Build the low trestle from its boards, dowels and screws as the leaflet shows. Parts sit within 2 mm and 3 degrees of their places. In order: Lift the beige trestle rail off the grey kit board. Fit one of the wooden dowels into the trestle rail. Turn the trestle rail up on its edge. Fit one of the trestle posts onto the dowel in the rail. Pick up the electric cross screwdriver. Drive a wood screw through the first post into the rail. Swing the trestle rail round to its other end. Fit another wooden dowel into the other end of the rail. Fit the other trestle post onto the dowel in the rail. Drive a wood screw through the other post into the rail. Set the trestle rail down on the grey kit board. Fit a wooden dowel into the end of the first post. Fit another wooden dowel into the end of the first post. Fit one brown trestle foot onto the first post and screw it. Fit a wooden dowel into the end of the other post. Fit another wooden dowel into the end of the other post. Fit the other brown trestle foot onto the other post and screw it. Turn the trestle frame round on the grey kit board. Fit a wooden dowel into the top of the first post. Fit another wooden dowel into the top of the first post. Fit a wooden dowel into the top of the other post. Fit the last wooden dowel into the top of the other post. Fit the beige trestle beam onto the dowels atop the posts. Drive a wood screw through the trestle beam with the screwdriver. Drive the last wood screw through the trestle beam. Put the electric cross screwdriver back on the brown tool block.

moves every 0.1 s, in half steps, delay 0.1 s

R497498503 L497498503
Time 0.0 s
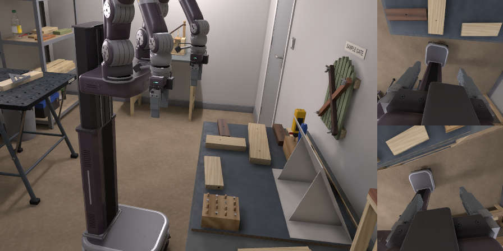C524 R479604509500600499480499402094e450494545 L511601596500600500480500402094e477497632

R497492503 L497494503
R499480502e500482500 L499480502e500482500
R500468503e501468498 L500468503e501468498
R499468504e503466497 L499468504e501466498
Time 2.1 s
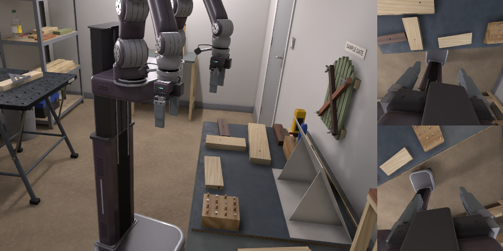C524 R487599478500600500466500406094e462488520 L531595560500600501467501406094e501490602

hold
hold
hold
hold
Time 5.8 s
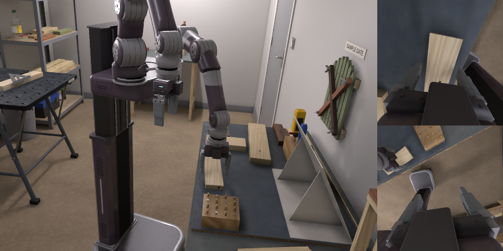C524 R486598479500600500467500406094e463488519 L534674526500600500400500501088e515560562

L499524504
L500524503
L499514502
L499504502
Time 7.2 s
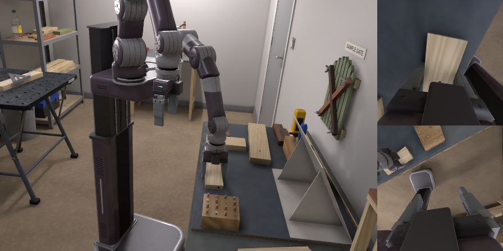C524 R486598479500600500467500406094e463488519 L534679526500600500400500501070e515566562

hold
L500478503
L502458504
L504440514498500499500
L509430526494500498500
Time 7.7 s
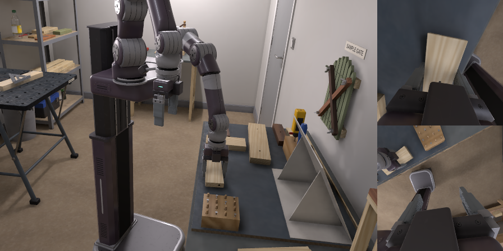C524 R486598479500600500467500406094e463488519 L534675526500600500400500501070e515562562

L519416536481498488500
L525406535466498478500
L517410520453500475500
L507424498446502476500
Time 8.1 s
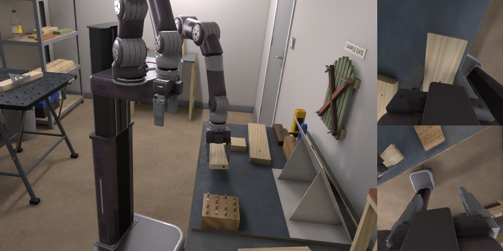C524 R486598479500600500467500406094e463488519 L538659532510598485400510500070e517541567

L502438480442504481500
L497446468438506485500
L492450458437510493500
L489452455436512500500
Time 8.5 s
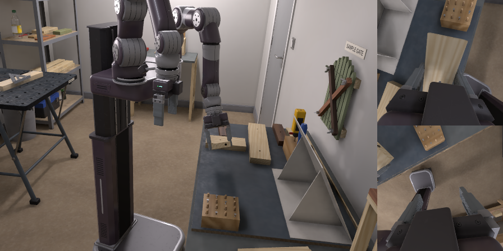C524 R486598479500600500467500406094e463489519 L538646529522582447403523495070e517532573

L483456450437514505500
L480458447437516508500
L475462441438518512500
L473464436440520517500
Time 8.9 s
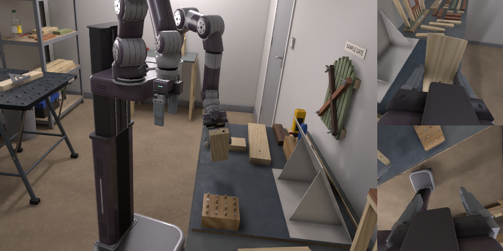C524 R486598479500600500467500406094e463488519 L535636518514550414402519494070e521540575

L468466427442520521500
L465470421447520520500
L464478420461516517500
L467486428475510510500
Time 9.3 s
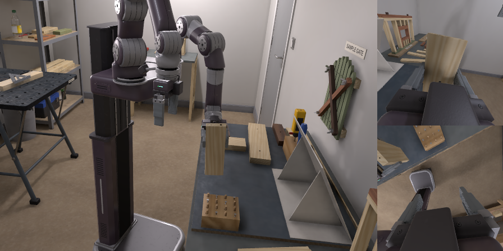C524 R486598479500600499467500406094e463488519 L529630502497512401400504503070e522557572

L479490455488506505500
L490496484496502502500
hold
L500498503
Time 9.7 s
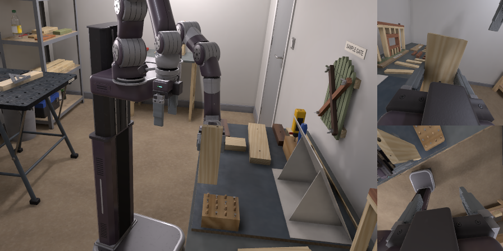C524 R486598479500600500467500406094e463488519 L525628491492500400400500508070e519563568

B500501501
B501508511
B503520528
B504530541
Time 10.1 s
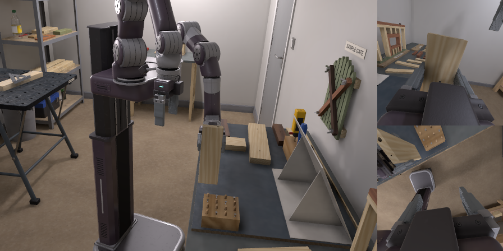C524 R488599480500600500468500405094e464488520 L526628493493500400400500507070e519563570

B504532544
B504525534
B502513518
B503511515
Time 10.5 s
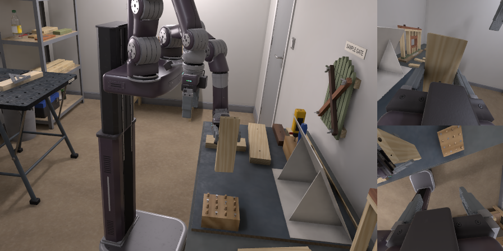C524 R507598499500600499479499402094e477488534 L544628516504499400400499496070e527563589

B505519528
B507528541
B508530543
B507523532
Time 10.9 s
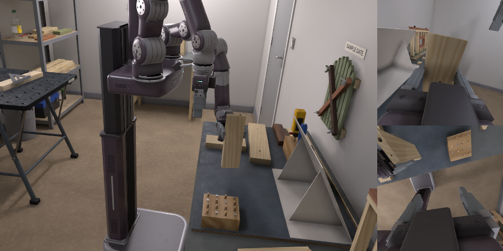C524 R516599505501600501486501401094e486488542 L552628525512501401401501488070e531563601

hold
hold
hold
hold
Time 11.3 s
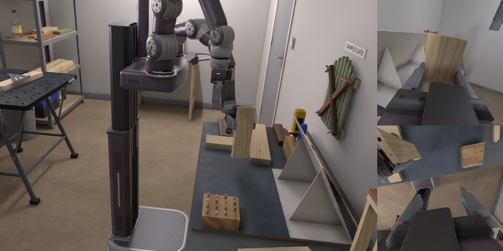C524 R527598520500600499492499400094e493488550 L561628541518499402402499482070e534563611

hold
hold
hold
hold
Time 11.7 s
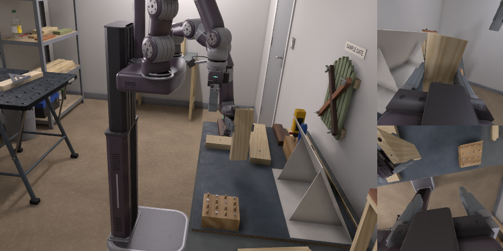C524 R526598517500600500492500400094e493488549 L560628538518500402402500482070e535563611

hold
hold
R500520476500500500497 L496522499
R504544456500500500480 L499544502
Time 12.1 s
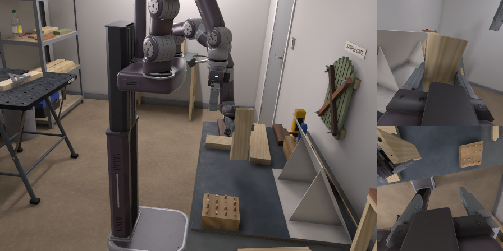C524 R526598516500600500492500400094e493488549 L560628538517500402402500483070e534563611

R507564434 L499552502
R508574419498500499481 L500544500
R506582412 L496534502
R503584412498500499481 L497522503
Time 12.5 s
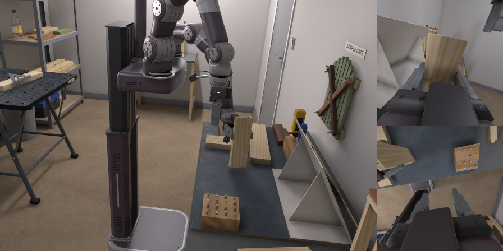C524 R528611503500600500492500400055e500497535 L560638538517500402402500483070e534574611

R504584413 L497514503
R506586415497502500485 L499514504
R507588416 L499514504
R506592417 L497514503
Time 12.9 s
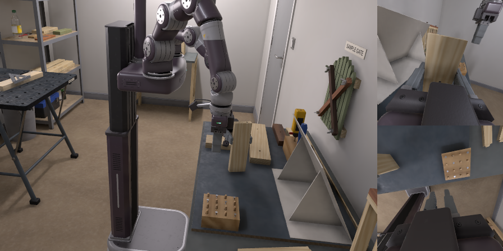C524 R529629485500600501491501400021e506515518 L560642538517500402402500483070e533578612

R505592422 L497508503
R504590429
R505584443
R505572461
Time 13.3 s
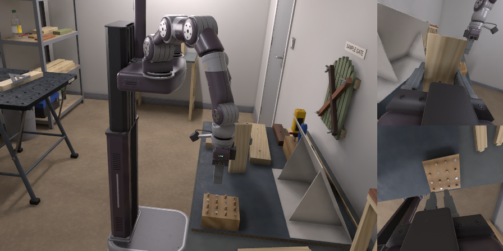C524 R531648468500600501491501400021e509536505 L560643538517500402402500483070e533580612

R502542483
R500514494
R500500500
hold
